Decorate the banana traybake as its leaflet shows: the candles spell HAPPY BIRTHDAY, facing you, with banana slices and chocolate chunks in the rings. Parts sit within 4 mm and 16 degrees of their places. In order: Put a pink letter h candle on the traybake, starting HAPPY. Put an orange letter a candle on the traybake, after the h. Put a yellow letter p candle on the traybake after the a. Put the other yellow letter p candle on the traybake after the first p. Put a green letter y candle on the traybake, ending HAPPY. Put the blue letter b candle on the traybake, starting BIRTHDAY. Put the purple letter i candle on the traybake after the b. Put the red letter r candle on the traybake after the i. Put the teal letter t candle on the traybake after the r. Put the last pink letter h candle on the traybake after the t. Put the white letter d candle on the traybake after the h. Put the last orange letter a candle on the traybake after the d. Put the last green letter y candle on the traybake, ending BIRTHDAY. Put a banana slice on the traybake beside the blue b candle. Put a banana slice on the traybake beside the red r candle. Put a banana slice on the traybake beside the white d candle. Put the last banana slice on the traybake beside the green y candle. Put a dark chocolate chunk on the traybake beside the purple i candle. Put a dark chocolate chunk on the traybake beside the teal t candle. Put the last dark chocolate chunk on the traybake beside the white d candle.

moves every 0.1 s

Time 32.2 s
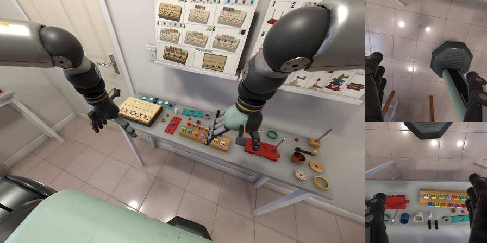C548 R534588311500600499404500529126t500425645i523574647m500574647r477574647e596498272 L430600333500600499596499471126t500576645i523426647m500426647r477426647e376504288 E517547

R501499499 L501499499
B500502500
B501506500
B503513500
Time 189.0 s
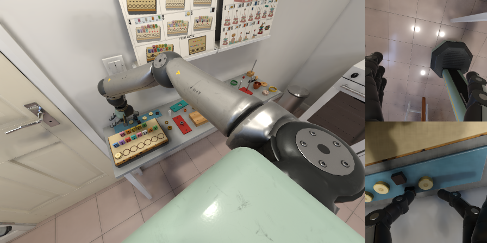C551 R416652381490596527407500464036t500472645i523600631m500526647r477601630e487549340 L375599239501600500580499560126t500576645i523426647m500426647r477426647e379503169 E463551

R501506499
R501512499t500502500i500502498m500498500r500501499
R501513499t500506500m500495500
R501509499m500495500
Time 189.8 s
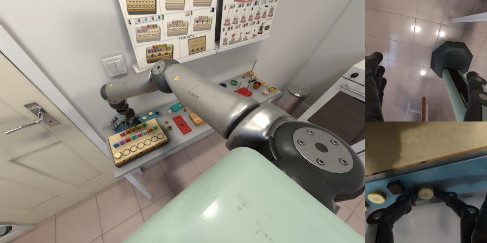C551 R416658381490596527406500465025t500478645i523599632m500520646r477601631e486553339 L375599240501600500580499560126t500576645i523426647m500426647r477426647e379503169 E463551

Ri500499501r500498501
R501501499
Ri500501499r500502498
hold
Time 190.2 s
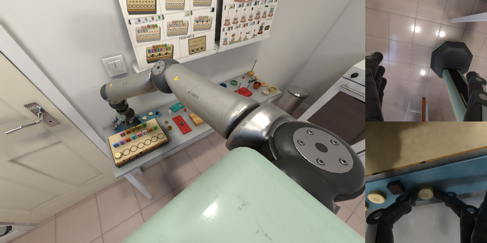C551 R416658381490596527406500465023t500478645i523597634m500519646r477594637e486553339 L375599240501600500580499560126t500576645i523426647m500426647r477426647e379503169 E463551

R501500499
R501492499500499501500i500499501
R501482498i500498502
R504467494500498500500e507475505
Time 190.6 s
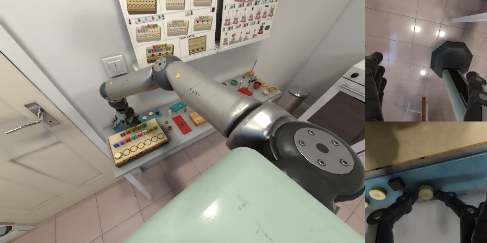C551 R416654380489596527407500464023t500478645i523597634m500519646r477593637e488550340 L375599239501600500580499560126t500576645i523426647m500426647r477426647e379503169 E463551

R507458487500495500500i500501499e511466507
R511458477500493500500
R514465467499492500500
R517475460499490500500
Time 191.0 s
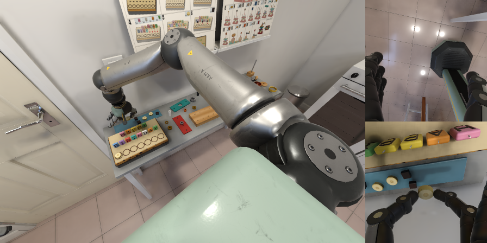C551 R420637371486596526411500455023t500479645i523595636m500519646r477593637e496535345 L375599239501600500580499560126t500576645i523426647m500426647r477426647e379503169 E463551

R518483456499488499500e517479505
R519489453499488499500e515484504
R519493452500488500500e513488503
R519499452500489500500e509492502
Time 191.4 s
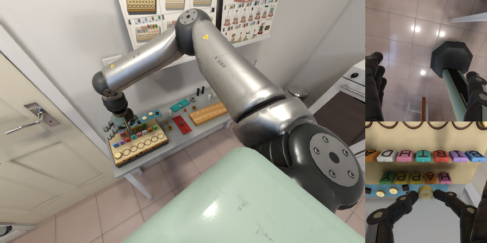C551 R427632351482596523420500439023t500479645i523595636m500519646r477593637e504527347 L375599240501600500580499560126t500576645i523426647m500426647r477426647e379503169 E463551

R519504453500490500500e504496501
R518514457499492500500e497505500
R514523465499494500500
R509527479500496500500
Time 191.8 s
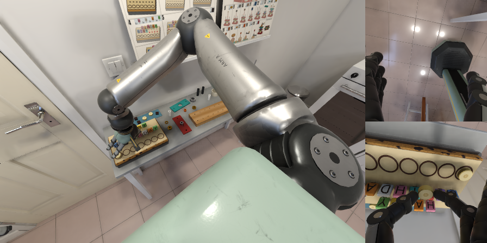C551 R434638332479596521429500430023t500479645i523595636m500519646r477593637e504528348 L375599240501600500580499560126t500576645i523426647m500426647r477426647e379503169 E463551

R505524492500498500500
R502513498
hold
R501499500
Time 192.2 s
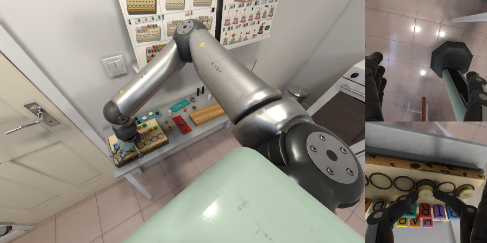C551 R435644330479596520430500429022t500479645i523595636m500519646r477593637e502533348 L375599240501600500580499560126t500576645i523426647m500426647r477426647e379503169 E463551

hold
hold
R502501499
R503504499
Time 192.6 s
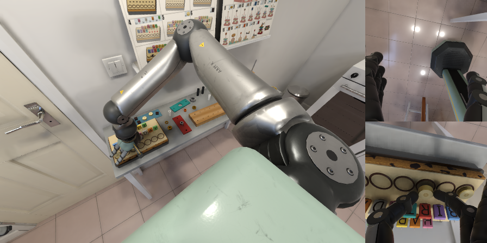C551 R435645330479596520430500429022t500479645i523595636m500519646r477593637e502533348 L375599240501600500580499560126t500576645i523426647m500426647r477426647e379503169 E463551

R502504499
R501503499i500502499r500504497
R502502499t500501500i500501499m500499500r500501499
R502501500t500499500i500499500m500501500r500501500
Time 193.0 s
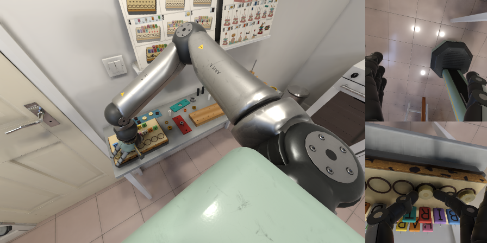C551 R435646330479596520430500429023t500479645i523595635m500519646r477593637e502534348 L375599240501600500580499560126t500576645i523426647m500426647r477426647e379503169 E463551

Ri500499500
R501500500t500498500m500501500r500501499
Ri500501500m500501500r500499500
Rt500496500i500502499m500503500r500501500
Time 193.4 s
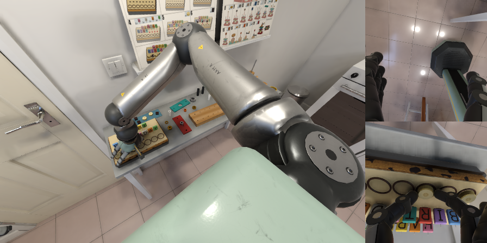C551 R435647330479596520430500429025t500477645i523595635m500520646r477592637e502535348 L375599240501600500580499560126t500576645i523426647m500426647r477426647e379503169 E463551

Rt500495500i500500501m500503500
Rm500503500
hold
Rt500496500m500502500
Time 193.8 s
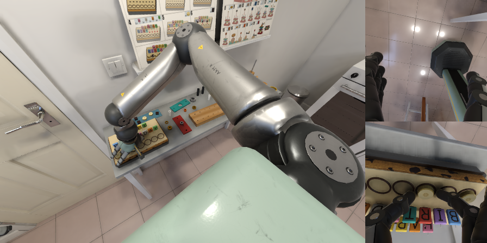C551 R435647330479596520430500429033t500473644i523594636m500524647r477594637e502535348 L375599240501600500580499560126t500576645i523426647m500426647r477426647e379503169 E463551

R502495500
R502485500
R501476506500501500500t500501500i500504497m500501500r500503497e506483499
R501470523500504500500i500506495r500506495
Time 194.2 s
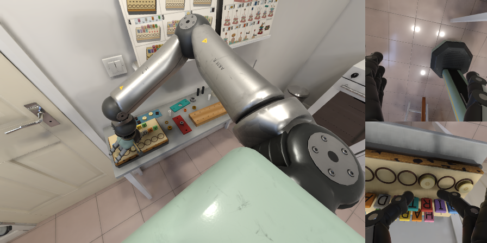C551 R435639332479596521429500429036t500471645i523597635m500525647r477594636e503530348 L375599240501600500580499560126t500576645i523426647m500426647r477426647e379503169 E463551

R502472540501507500500i500506495m500501500r500507494
R502482552501509500500i500504496r500506495
R502493559501511500500r500504497e513499505
R502500561501513501500i500504497e507505504
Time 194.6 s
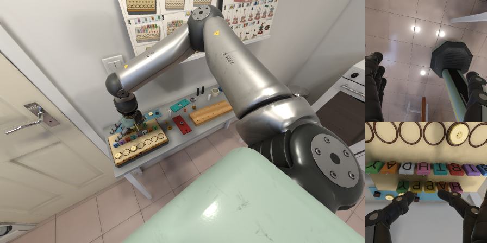C551 R435633356483595525419501441036t500472644i523599633m500526647r477602630e511527350 L375599240501600500580499560126t500576645i523426647m500426647r477426647e379503169 E463551

R502503560502514501500r500501499e503510504
R502510558502513501500
R502517555502512502500e497528505
R502528547502510502500r500503497e494534504
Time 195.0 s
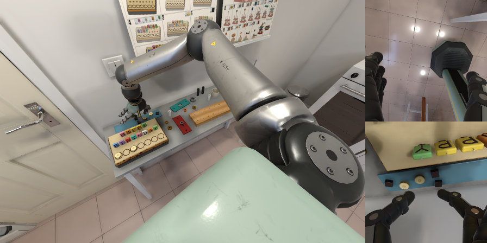C551 R436639381486595530409500458036t500472644i523603629m500526647r477599632e511534352 L375599240501600500580499560126t500576645i523426647m500426647r477426647e379503169 E463551

R503535537502508501500
R502532521502505501500
R501524507501502501500
R501511500
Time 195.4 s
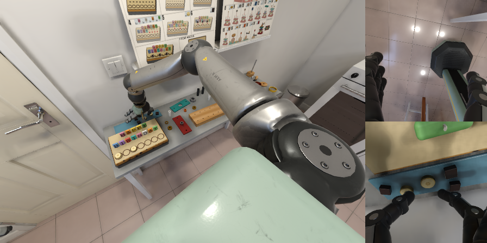C551 R436652389488594531407500464036t500472644i523603629m500526647r477600631e508545352 L375599239501600500580499560126t500576645i523426647m500426647r477426647e379503168 E463551

R501502499
hold
R501500499
hold
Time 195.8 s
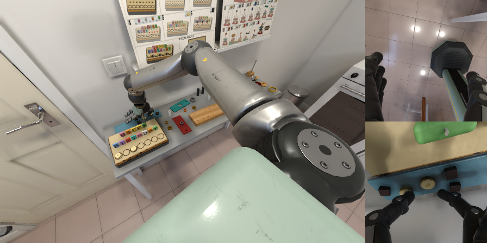C551 R436653389488594532407500464036t500472644i523603629m500526647r477600631e508546352 L375599239501600500580499560126t500576645i523426647m500426647r477426647e379503169 E463551

hold
R500499499
hold
hold
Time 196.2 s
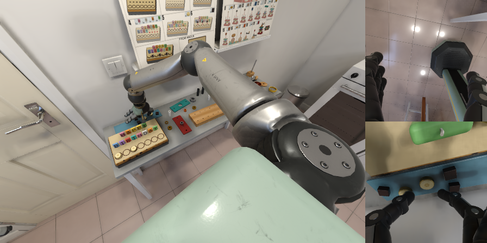C551 R436652389488594532407500464036t500472644i523603629m500526647r477600631e508546352 L375599239501600500580499560126t500576645i523426647m500426647r477426647e379503169 E463551

R501506500500501500500
R501512500t500501500m500498500r500502498e497516500
R501512500t500504500m500495500e499517500 Le499501502
R502509500
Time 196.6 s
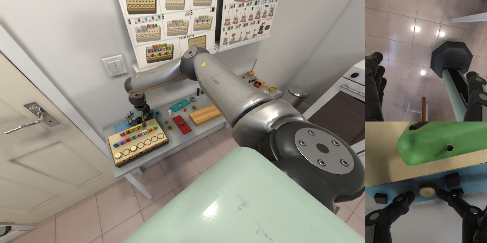C551 R436657389488594532407500465031t500474644i523603629m500523647r477600632e508550352 L375599239501600500580499560126t500576645i523426647m500426647r477426647e379503168 E463551

R501504500t500504500m500495500
R501503499t500504501m500496500
Rt500504500
Rt500502500i500498502m500496499r500502498
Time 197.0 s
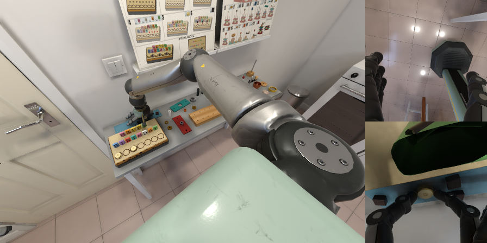C551 R436658389488594532406500465025t500477645i523603629m500520647r477599632e507552352 L375599240501600500580499560126t500576645i523426647m500426647r477426647e379503169 E463551

R501501500t500502499i500495504m500496498r500500499
Rt500503499i500495505m500495498r500499500
Ri500495504m500496499
Ri500495504m500497500r500501499
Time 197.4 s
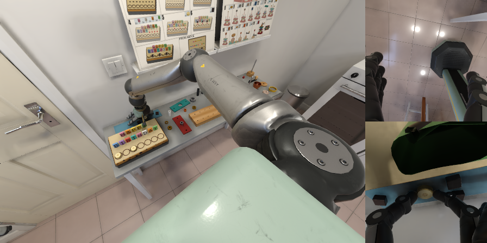C551 R436658389488594532406500465023t500477645i523597634m500518646r477594636e507552352 L375599240501600500580499560126t500576645i523426647m500426647r477426647e379503169 E463551

R501499499i500497502
R501490499i500497502
R502477498500499501500
R504462491500496500500m500497499
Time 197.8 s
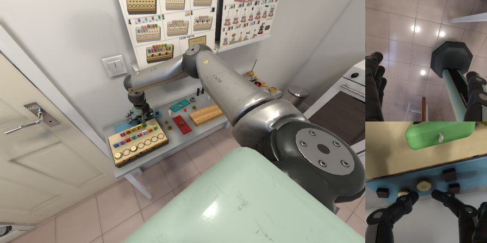C551 R436651388487594532407500463019t500479644i523594636m500516646r477594636e509549352 L375599239501600500580499560126t500576645i523426647m500426647r477426647e379503168 E463551

R507454481500493500500t500502500
R511457468499491500500t500500501i500509493m500500501r500509493e521469504
R515467458499489499500t500503501e521474503
R516478451500487499500t500501500i500506495m500498500r500507494e519481502
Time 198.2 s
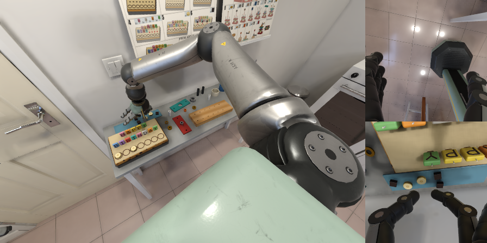C551 R440635374483594530414500449017t500481645i523601630m500515647r477599632e519536354 L375599239501600500580499560126t500576645i523426647m500426647r477426647e379503169 E463551

R517487447500487500500i500499501m500497499e518487502
R518494445499487500500i500499501m500498499e516493502
R518500446499487500500t500499500i500500499m500502500r500503497e509497501
R517511449500489500500i500502498m500505501r500504497e499504500
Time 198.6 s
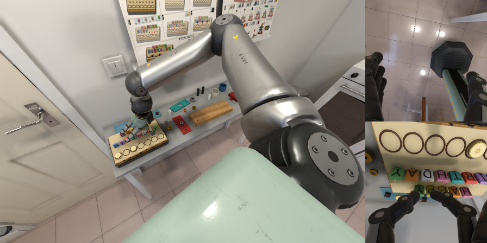C551 R447633350477594526425500433015t500481644i523600631m500514646r477600632e526532355 L375599240501600500580499560126t500576645i523426647m500426647r477426647e379503169 E463551

R515521455500492500500e494512501
R510527472500495500500i500504496e491516501
R504527488500497500500r500501499
R502517497
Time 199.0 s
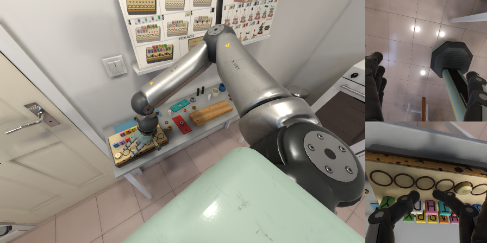C551 R451644339476594524430500428019t500481644i523600632m500518647r477603629e523538356 L375599240501600500580499560126t500576645i523426647m500426647r477426647e379503169 E463551

R502505500
hold
R501499499
R501497499t500498501m500502500
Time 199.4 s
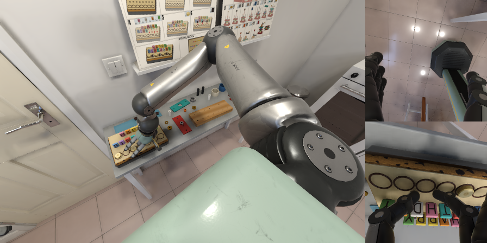C551 R451644339475594524430500429019t500481645i523600632m500518647r477603629e523539356 L375599240501600500580499560126t500576645i523426647m500426647r477426647e379503169 E463551

R500487500500498499500t500494501m500506500
R500475503502493497500t500492500m500508500
R497463514505481493500
R494459525508469489500
